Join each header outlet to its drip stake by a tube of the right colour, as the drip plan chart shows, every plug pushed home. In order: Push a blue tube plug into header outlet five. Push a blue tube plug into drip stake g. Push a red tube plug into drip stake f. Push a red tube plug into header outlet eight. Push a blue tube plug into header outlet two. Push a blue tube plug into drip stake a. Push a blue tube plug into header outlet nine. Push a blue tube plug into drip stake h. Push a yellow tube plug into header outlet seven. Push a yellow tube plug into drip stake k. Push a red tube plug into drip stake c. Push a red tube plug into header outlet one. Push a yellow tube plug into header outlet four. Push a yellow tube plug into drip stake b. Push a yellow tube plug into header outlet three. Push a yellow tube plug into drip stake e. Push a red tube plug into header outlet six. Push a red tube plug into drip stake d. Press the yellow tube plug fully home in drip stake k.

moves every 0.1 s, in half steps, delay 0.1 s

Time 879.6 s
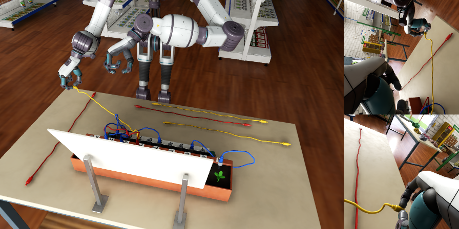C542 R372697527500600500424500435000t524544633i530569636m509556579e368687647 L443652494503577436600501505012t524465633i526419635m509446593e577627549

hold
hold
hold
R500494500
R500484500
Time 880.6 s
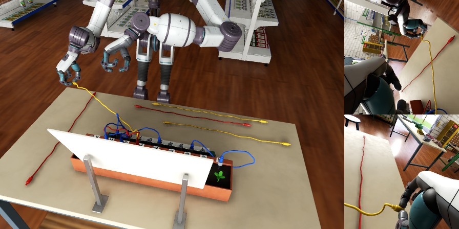C542 R373689525509600497428504431000t524544633i530569636m509556579e367687645 L438650496502577436600501505012t524465633i526419635m509446593e574627548

R505484489486486468500 L452480521
R505488486485486466500 L452480521
R505488486485484466500 L452480521
R507490487485484466500 L454480520
R507490487485486466500 L451480520
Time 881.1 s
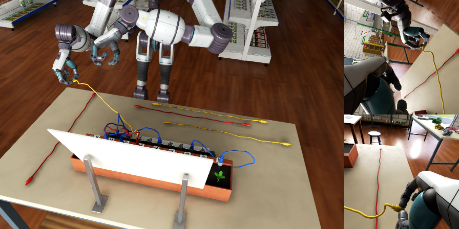C542 R376685521538592489441515421000t524544633i530569636m509556579e370689648 L426645501502577436600501505012t524465633i526419635m509446593e562628543

R505486486485486466500 L451482520
R505482483485484466500 L452482521500498500500
R508478483485484466500 L454482520e449488484
R509474481485486466500 L454480520
R508472480485486466500 L454478520
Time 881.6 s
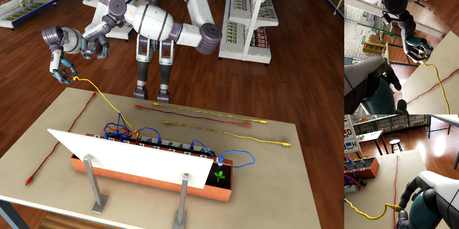C542 R380679517565574486458519411000t524544633i530569636m509556579e373690647 L413640506503577436600500506012t524465633i526419635m509446593e548627539

R509474481485484466500 L452482521
R509472481485484466500 L454482520
R511470480485486466500 L452482518
R511472480485486466500 L456488514
R511474480486486468500 L463496507
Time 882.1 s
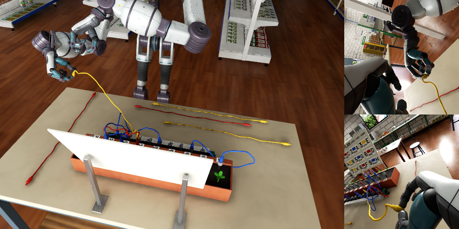C542 R384671511586549488477517404000t524544633i530569636m509556579e377690641 L400635511503577436600500506012t524465633i526419635m509446593e534624536

R511472480486484468500 L472506495499500499500
R514472480485484466500 L474512486
R512472478485486466500 L477520481
R512474478486486468500e512492464 L478522482
R512474478488486469500e495488473 L478522482
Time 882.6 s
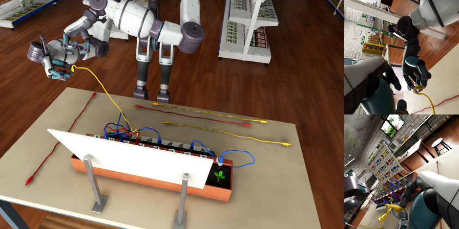C542 R387662506598520497495508400000t524544633i530569636m509556579e383689631 L393638509504577436600500506012t524465633i526419635m509446593e526625536

R511476483489486471500e499490475 L478522482
R510482487491490478500e504492479 L478520482
R505490491494494486500e500494489 L481518485
R503494494e496496496 L486512489
R500498500500500497500 L491510492
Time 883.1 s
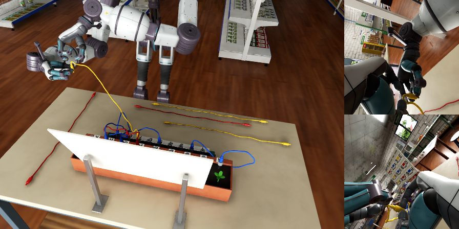C542 R390656503600501506506500400000t524544633i530569636m509556579e383686624 L387643504504577436600500506012t524465633i526419635m509446593e522626536

hold
hold
hold
hold
L499508504494500500500
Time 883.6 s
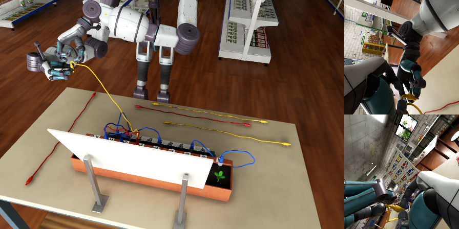C542 R390656503600500505505500400000t524544633i530569636m509556579e382686624 L387644504504577436600500506012t524465633i526419635m509446593e521627537

L497514511484502499500
R500500500 L496520516477504498500
L498522514474504498500
L499520501480502498500
L500514486490500499500
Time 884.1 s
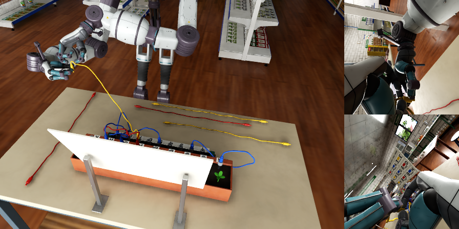C542 R390656503600500505505500400000t523544633i530569636m509556579e382686624 L386648506503565424600499503012t524465633i526419635m509446593e522630538

L499512477e504496498
L501514482
L501514487
L500512494
L500508497
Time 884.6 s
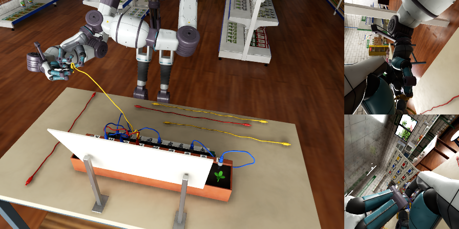C542 R390656503600500505505501400000t524544633i530569636m509556579e382686624 L386651501504563423600499504012t524465633i526419635m509446593e522631538

hold
hold
Lt501500501
Li500504500
Li500505500
Li501505500
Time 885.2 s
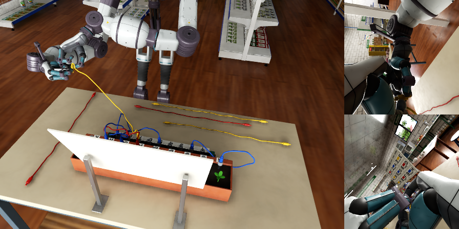C542 R390656503600500505505501400000t524544633i530569636m509556579e382686624 L386651501504563423600499504012t524465633i526419636m509446593e522631538

Li501505500
Li501505500
Li500505500
Li500505500
Li500505500
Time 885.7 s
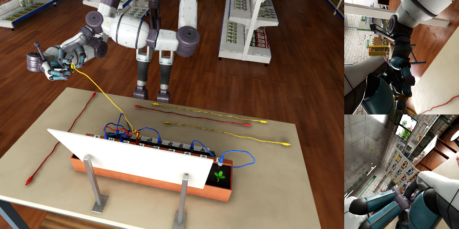C542 R390656503600500505505501400000t524544633i530569636m509556579e382686624 L386651501504563423600499504007t524464633i527427636m509446593e522631538

Li501505500
Lt500499500i500501499
Lt501495499i501504498m500500499
Lt501489497i501508495m500500496
Lt502485494i503513492
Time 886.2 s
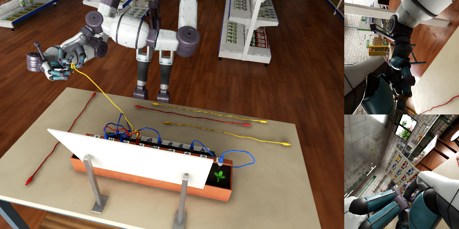C542 R390656503600500505505501400000t524544633i530569636m509556579e382686624 L386651501504563423600499504004t524463633i527432635m509446593e522631538

L500502500t502484494i503514492m500500496
Lm500500496
Li500514492m500500496
Lt503485494m500500496
Li503515492m500500496
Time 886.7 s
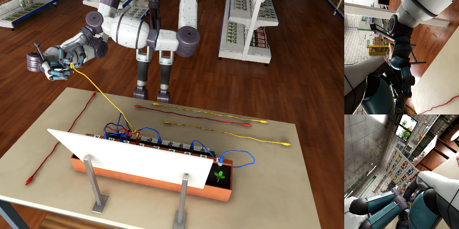C542 R390656503600500505505501400000t523544633i530569636m509556579e383686624 L386651501504563423600499504000t523460632i528433635m509446586e522631538

hold
Lm500500496
hold
hold
R500500500500500500500 Lt503484494i503515491m500499498
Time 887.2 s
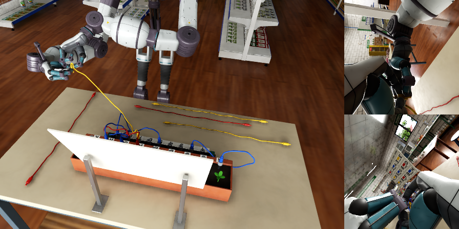C542 R390656503600500505505501400000t523544633i530569636m509556579e382686624 L386651501503563423600499504000t523459632i528434635m509446581e522631538

hold
hold
hold
Rt502509496i500491495
Rt501501499i500498499
Rt500499500i500501500
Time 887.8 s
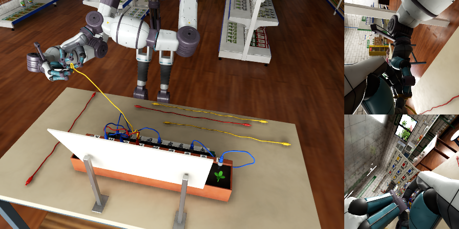C542 R390656503600499505505501400000t523544633i530569636m509556579e383686624 L386651501503563423600499504000t523459632i528433636m509445579e522631538

hold
Rt500499500i500501500
Ri500501500
Rt500496500i500504500
Rt501491501i499510499m500499505
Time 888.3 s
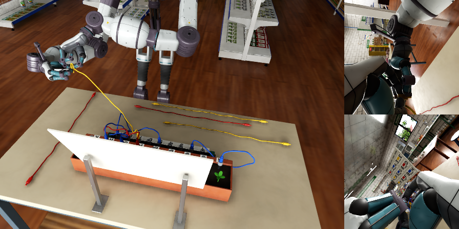C542 R390656503600499505505501400001t522542633i530571636m509556579e383686624 L386652501504563423600499504000t523459633i528433636m509445579e522631538

Rt502488500i497513499m500500507 Lt503487495i502513493m500499499
Rt502492500i497508500m500500507 Lt502491497i501510495
Rt501499499i497502500m500500507 Lt502493498i501509496
Rt500503500m500499506
Rt500504500m500499505 Lt503492497
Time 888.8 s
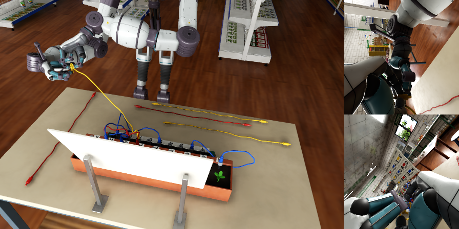C542 R390656503600500505505501400017t524531633i527583636m509555587e382686624 L386652501504563423600499504001t522460633i527433636m509444578e522631538

hold
L500498500
R494500500 L501492499
R490500499499500501500 L504488490
R484502499 L512486473500496503500
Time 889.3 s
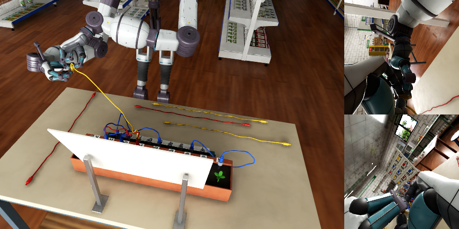C542 R389656503600500505505501400012t524535633i526582635m509554592e382686624 L386651501504563423600499504001t523460634i527433637m509444578e522631538

R479504499 L522492454502490504500
R475506501 L532504431504486504500
R474504498 L539510416504486504500
R474506492 L543514408504484507500
R478508485500498503500 L544514407504482507500t502491497m500500501e523498499
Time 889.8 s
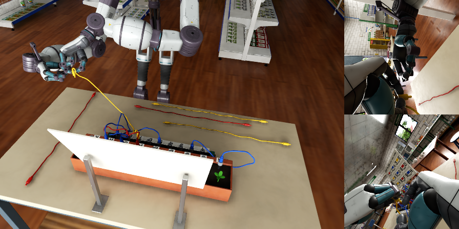C542 R384657503600500505505500400012t524535633i526582635m509554592e379685623 L393650487508565425599502513001t523460634i527433637m509444578e526630538

R484512476500498508500 L544514407504482507500t502490496i502510494e518494498
R489514468499498510500 L543512406503484506500t502488495i502512493
R491518463500498511500 L544516407504484507500t503486494i503513492
R492520459499498513500 L544516407504484507500t503485493i503514491
R490518458499498513500 L544516407504484507500t503484493i503516490
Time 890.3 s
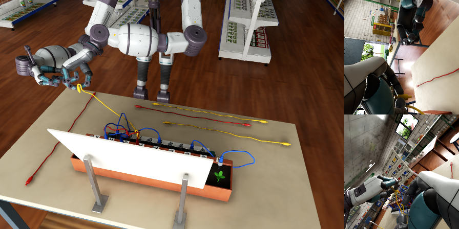C542 R380661496600506507507500400012t524535633i526582635m509554592e375679616 L405654462516570430596507529001t523460633i527434636m509444579e530630538

R493518458499496513500 L543514408504482507500t503483493
R492518459499498513500 L543514408503482506500i503516490e491490495
R492516459499498513500 L542514407503484506500e487486493
R492518459499498513500 L542516410503484506500e483488495
R492516459498498514500 L536524421503486506500
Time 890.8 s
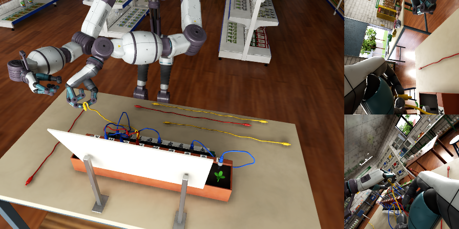C542 R377667485598517511511500401012t524535633i526582635m509554592e370670605 L417659437523574437589510544000t522459633i528434636m509444579e528628537

R492520459499498516500 L524534437502490504500
R492518459500498514500 L513546454500494503500
R492516462499498513500 L504552470
R495514468499498510500 L500550483
R497510477500500508500 L497540492
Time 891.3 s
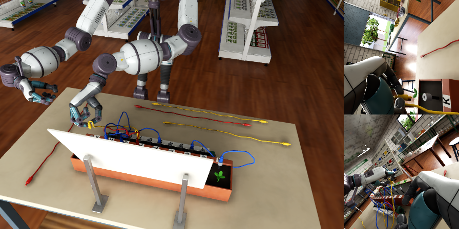C542 R375672474595528513514500401012t524535633i526582635m509554592e368658594 L423669422526576441585512552000t522459633i528434636m509444579e522628537

R497504486 L498524496
R497502494499500504500 Lt503488495i502512493m500500499
Lt503492497i502509495
R500500500
hold
